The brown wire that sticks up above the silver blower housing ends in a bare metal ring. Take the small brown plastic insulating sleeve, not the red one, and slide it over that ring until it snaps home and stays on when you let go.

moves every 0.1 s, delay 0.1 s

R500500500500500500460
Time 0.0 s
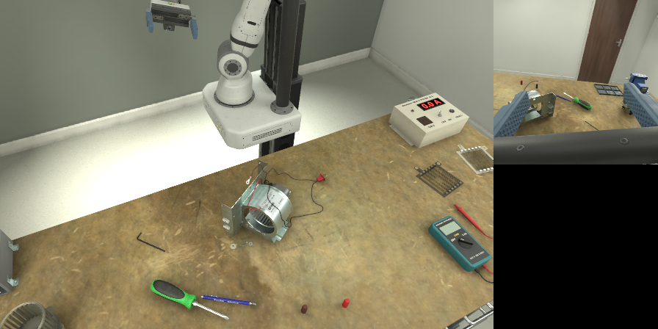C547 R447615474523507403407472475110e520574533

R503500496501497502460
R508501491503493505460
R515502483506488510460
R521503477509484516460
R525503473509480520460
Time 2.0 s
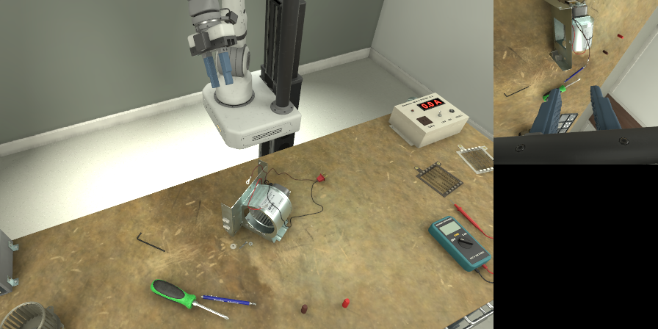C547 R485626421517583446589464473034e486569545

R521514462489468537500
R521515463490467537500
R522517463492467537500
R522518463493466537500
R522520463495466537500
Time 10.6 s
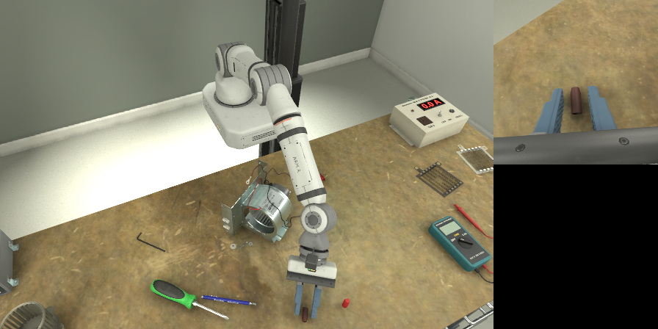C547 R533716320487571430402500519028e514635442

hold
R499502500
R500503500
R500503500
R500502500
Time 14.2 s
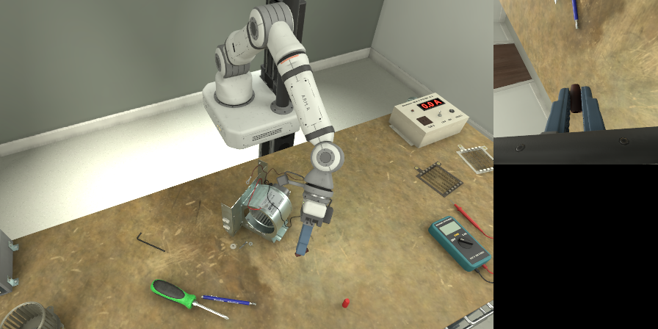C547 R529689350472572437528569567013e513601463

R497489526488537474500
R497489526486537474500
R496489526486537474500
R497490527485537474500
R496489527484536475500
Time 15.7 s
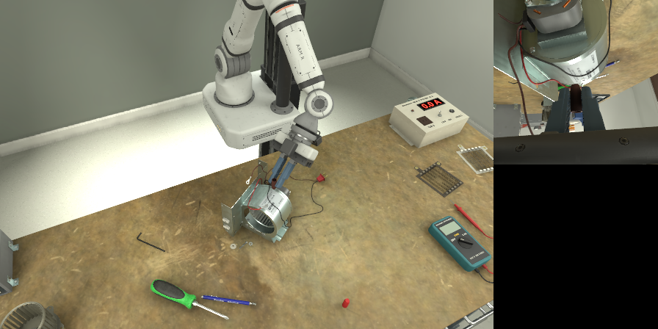C547 R514679391452570448574500432013e507581488

hold
hold
hold
R499500499
R498501497
R498501496
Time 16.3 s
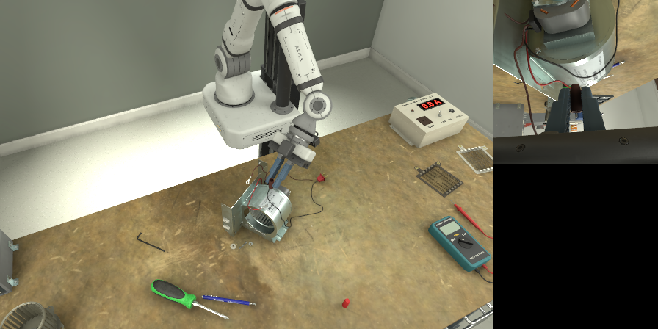C547 R513680391451571449573501432013e508581487

R498502495
R497502495
R497502495500499500500
R497501495
R497501496
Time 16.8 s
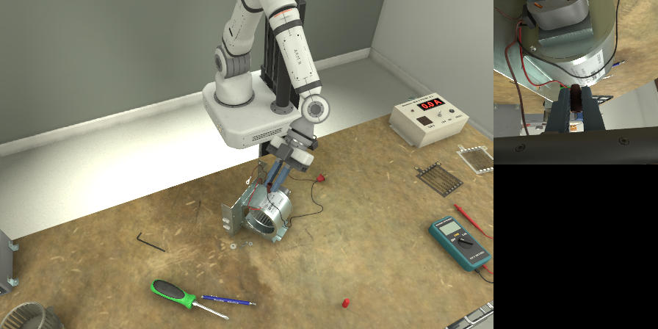C547 R512681388452571448574501433013e507582485

R497502496
R497502495
R497502495
R497502495
R497502496
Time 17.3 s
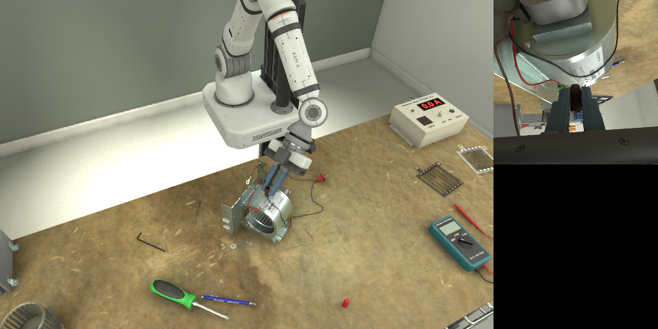C547 R511682386452571448574501433013e507583484

R497502496
R498503496
R499504497
R499504498
R499503499
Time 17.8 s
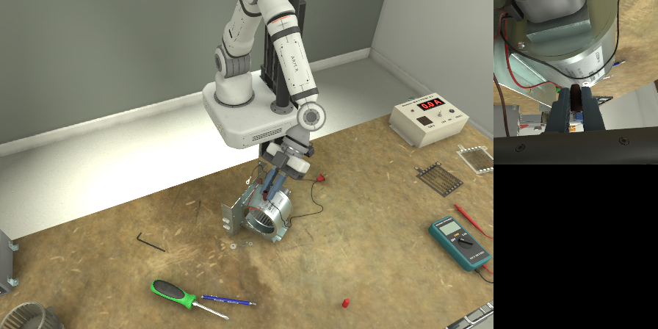C547 R510683384452571448574501433013e507584482

R500502500
R500502500
R500502500
R500502500
R500502500
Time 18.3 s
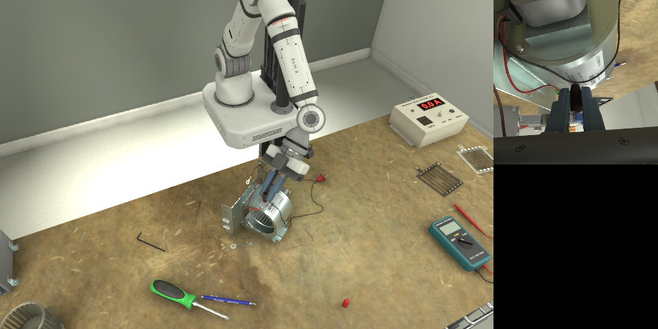C547 R510685384452571448574501433013e507584481

R500502501
R500500500
hold
hold
hold
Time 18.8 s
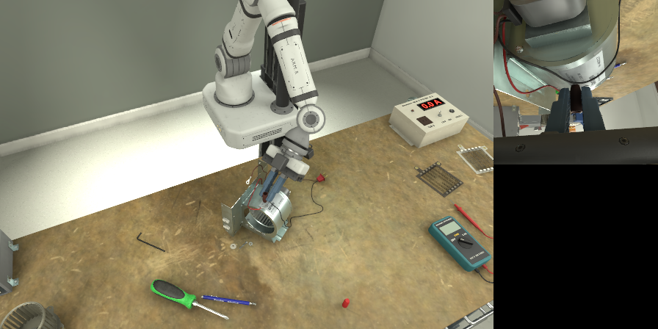C547 R510685384452571448574501433013e507584481

hold
hold
R500500500500500500512
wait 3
R502496503499499499500
R508489508499497499500
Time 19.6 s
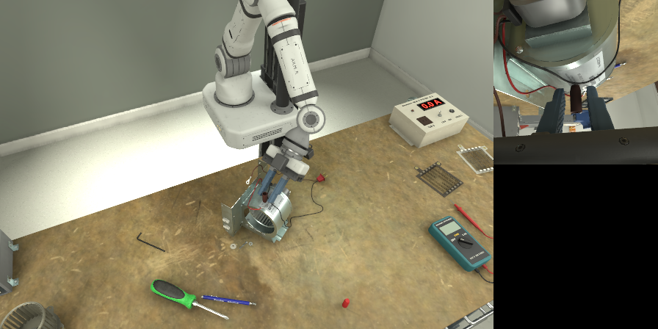C547 R510685384452571448574501433025e507584482

R512480513500493502500
R511474514504484508500
R507474511509475516500
R501479506514469523500
R498485502517467527500
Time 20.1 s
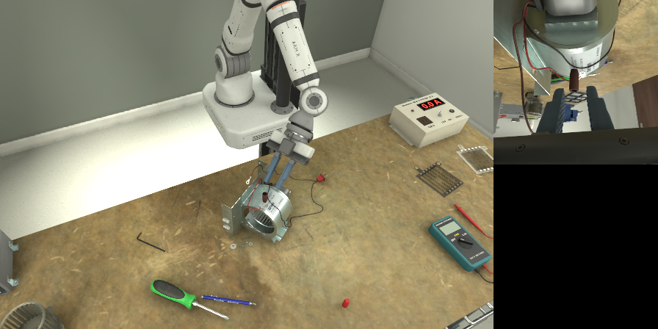C547 R514674390457568441588517455025e505578492

R496488499518466529500
R495489500517466530500
R495489500517466531500
R496489500517466532500
R496490499517466532500
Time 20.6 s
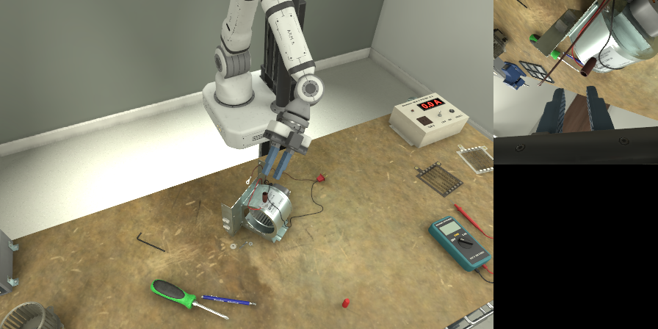C547 R512667389459565436568568526025e502576496

R496490500517467532500
R496490500517468533500
R496490499516468533500
R495490500516468533500
R494490501516468534500
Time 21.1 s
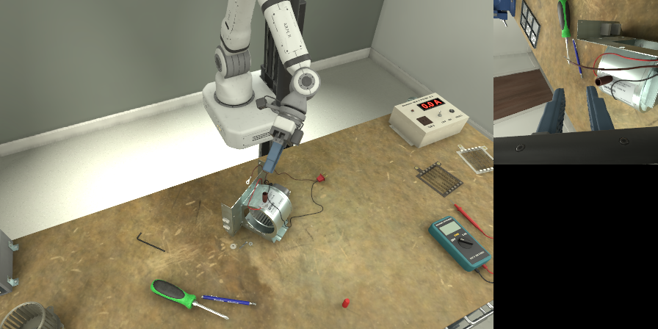C547 R510663389461562432505575566025e499574500

R494490501516469535500
R493492502516469535500
R491494503517470535500
R489497505516472533500
R490500505514476529500
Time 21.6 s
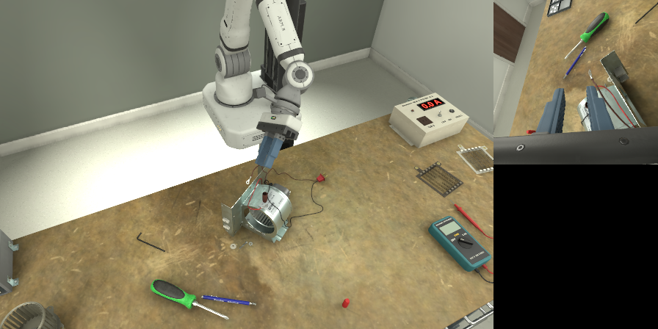C547 R506659390462560429432534565025e497572504

R491503505512482523500
R491504505509488516500
R493503505505493510500
R496501503502497504500
hold
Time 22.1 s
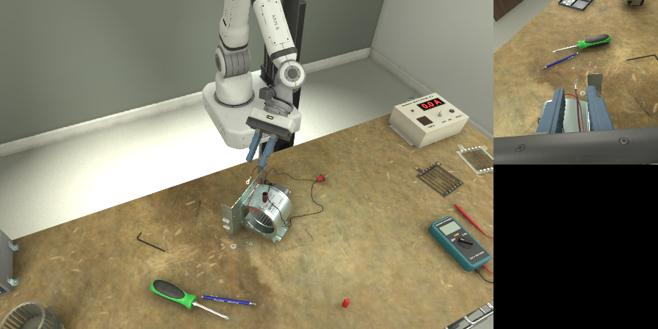C547 R502660393462559429412500547025e495572506

hold
hold
R499505497
R499510494
R499514492
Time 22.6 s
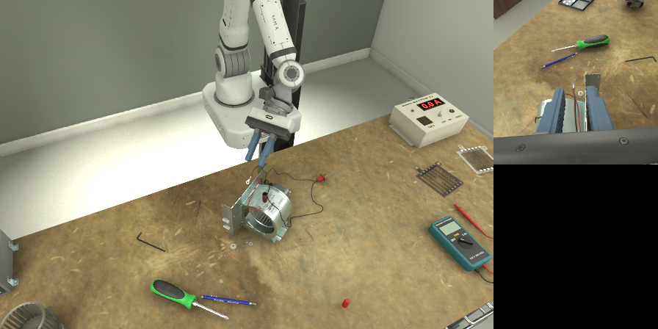C547 R502662392462559429412500548025e496572504

R499513493
R499510496
R499507498
R500504499
hold
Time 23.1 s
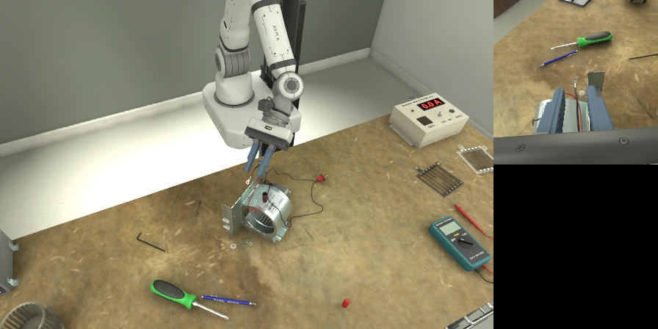C547 R502667390462559429412500548025e497574500

hold
hold
R500500500500500500475
hold
hold
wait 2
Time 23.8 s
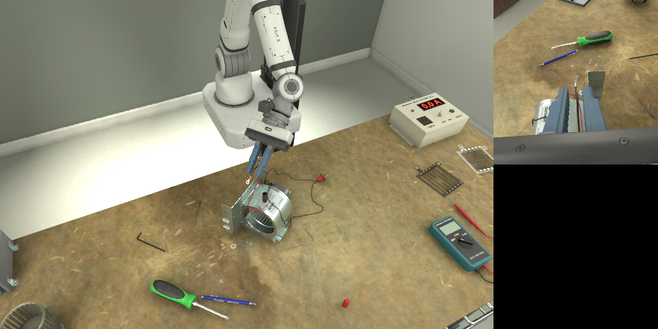C547 R502667390462559429412500548002e497574500

hold
R500500500501500500500
R502501500504500498500
R504502499509500495500
R507502498513501493500
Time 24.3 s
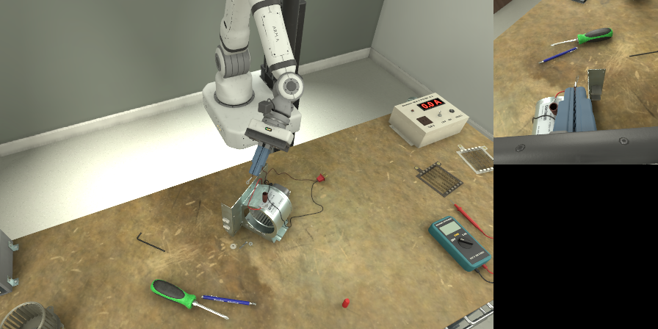C547 R503668389463565433412500548001e497574499

R509503498515500492500
R510504499515500492500
R510504499515500491500
R510504499516500491500
R511504499516500491500
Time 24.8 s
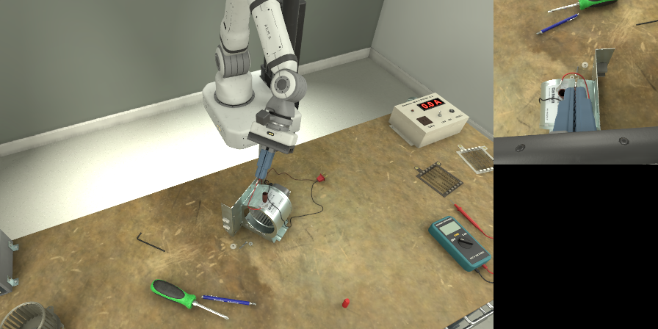C547 R507670389473584453413500549001e497576495

R511505499516500491500
R510504500516500491500
R508504500513500492500
R506502500510500494500
R504501500
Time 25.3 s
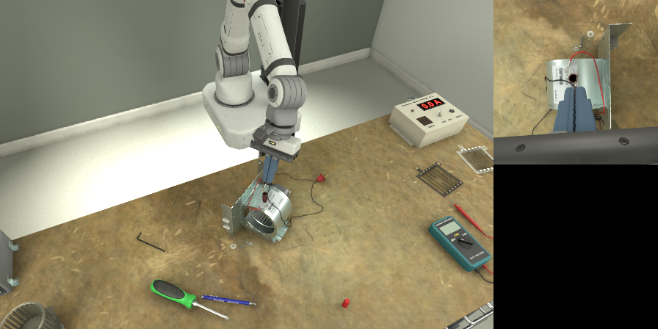C547 R511672388486596474413500549001e497579487

hold
hold
R500499501
R500499501500500499500
R500501500496500495500
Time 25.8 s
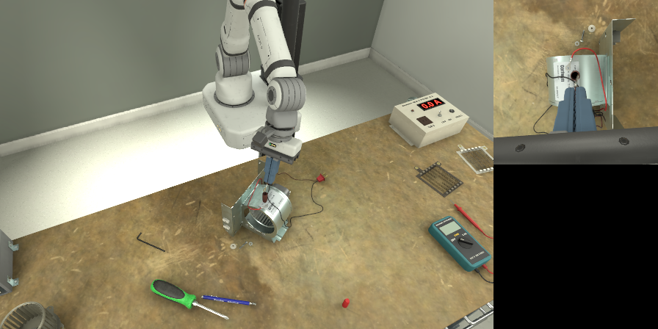C547 R512672388487596476413500549001e497579486

R500502500493500491500
R499503501496500491500
R499503500501500494500
R500505498505500496500
R500505498507500497500
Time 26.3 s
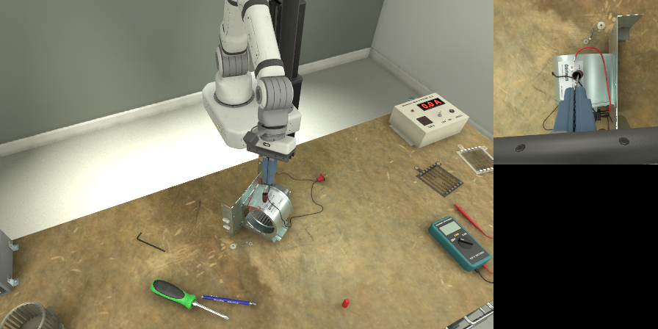C547 R512674388498596473414512549001e494579488

R499503499508500495500
R499503499509499494500
R499503498510499493500
R499502498511500493500
R499502498511500493500
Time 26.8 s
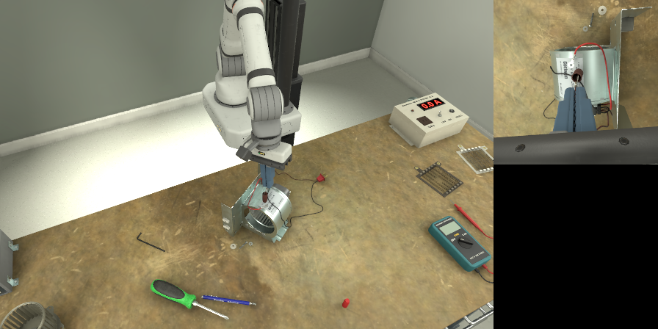C547 R511675387508599489415513551001e493583480

R498501498511500494500
R498501498510500494500
R499501498510500494500
R499501498510500493500
R499500497510500493500
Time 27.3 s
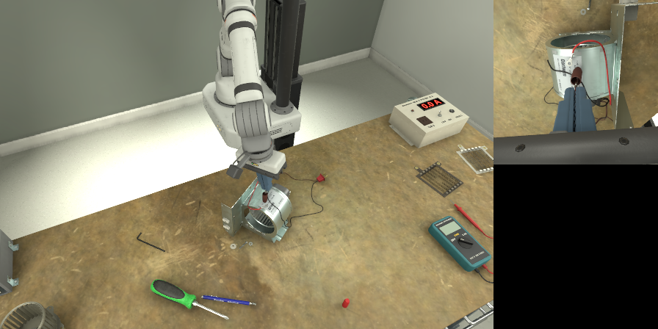C547 R510676386519598506416513553001e490589471

R498501497510500494500
R498501498509500495500
R499501498508500495500
R499501498507500496500
R499501498506500496500
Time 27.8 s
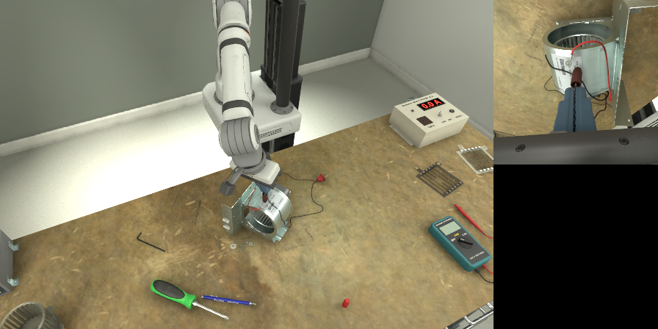C547 R510677385528594521417512555001e488595463

R499501499
R499501500502500499500
R500500500
hold
R500501500
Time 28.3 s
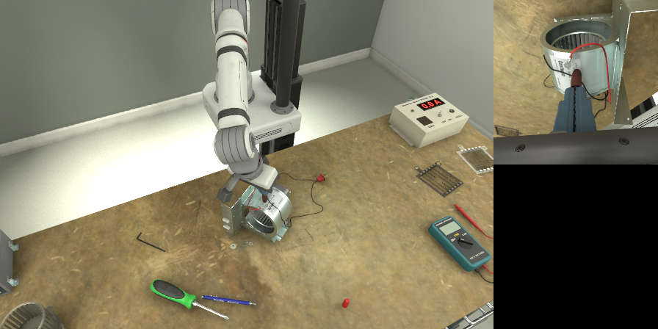C547 R509678385529593524418512555001e488597461

R500501500
R500501500
hold
hold
hold
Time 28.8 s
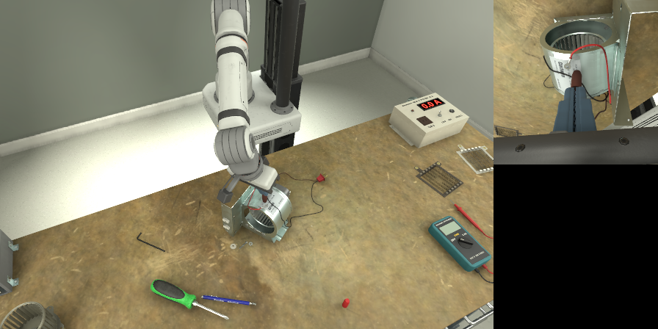C547 R509679385529593524418512555001e488597461

hold
hold
R500501500
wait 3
R500498501496500502500
R500496502491500506500
